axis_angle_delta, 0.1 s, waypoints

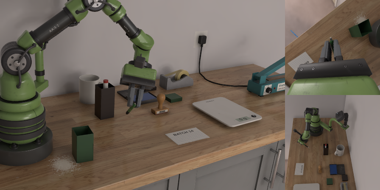R 304 102 155, 2 -55 -84, -93 -31 18, 11. Camera 515 -860 580, -18 91 -38, 97 22 6

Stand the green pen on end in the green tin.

position: -6.6 -5.3 4.3; rotation: -0.88 -0.35 -0.33 23.7; gripper: 0.7
